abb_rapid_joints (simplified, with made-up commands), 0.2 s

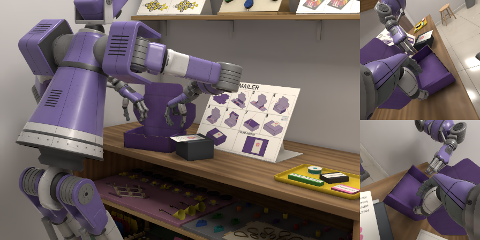R joints 90 47 -83 100 103 -53 -55, 460 -79 105, 9 6 -99, -8 100 6, 31, tips 15 24 125, 24 70 125, 7 70 125, -10 40 66. L joints 54 42 -33 109 79 -77 -45, 443 119 110, 8 -4 -100, -10 99 -5, 54, tips 15 -12 124, 24 -81 125, 6 -81 125, -10 -40 66. Torso joints 466. Base. Camera -1252 -1174 524, 83 52 -19, 53 -85 0
T_ROB_R: MoveAbsJ [90.5,47.5,-82.9,99.9,102.7,-52.8,-54.8], v10, fine, tool0;
T_ROB_R: g_MoveTo 31.0;
T_ROB_R: Set_thumb [15.0,23.8,124.6];
T_ROB_R: Set_index [24.1,69.8,125.0];
T_ROB_R: Set_middle [6.6,69.7,124.7];
T_ROB_R: Set_ring [-9.9,40.1,65.6];
T_ROB_L: MoveAbsJ [53.9,42.5,-33.3,108.8,79.1,-76.9,-44.7], v10, fine, tool0;
T_ROB_L: g_MoveTo 54.3;
T_ROB_L: Set_thumb [15.1,-12.1,124.0];
T_ROB_L: Set_index [23.9,-81.4,125.1];
T_ROB_L: Set_middle [6.3,-81.4,125.3];
T_ROB_L: Set_ring [-10.2,-40.0,66.1];
Set_torso [466.1];
Set_base [0.0,0.0,0.0];

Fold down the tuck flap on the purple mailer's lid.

T_ROB_R: MoveAbsJ [87.5,44.4,-79.8,97.2,108.4,-51.1,-56.9], v200, fine, tool0;
T_ROB_R: g_MoveTo 30.8;
T_ROB_R: Set_thumb [15.2,23.9,124.6];
T_ROB_R: Set_index [24.1,70.1,125.0];
T_ROB_R: Set_middle [6.6,69.8,124.8];
T_ROB_R: Set_ring [-9.9,40.3,65.3];
T_ROB_L: MoveAbsJ [52.7,43.7,-29.1,107.4,85.5,-76.3,-43.1], v100, fine, tool0;
T_ROB_L: g_MoveTo 53.9;
T_ROB_L: Set_thumb [15.1,-12.2,124.0];
T_ROB_L: Set_index [24.0,-80.8,125.2];
T_ROB_L: Set_middle [6.2,-81.5,124.5];
T_ROB_L: Set_ring [-10.2,-40.0,66.0];
Set_base [-0.1,0.1,0.0];
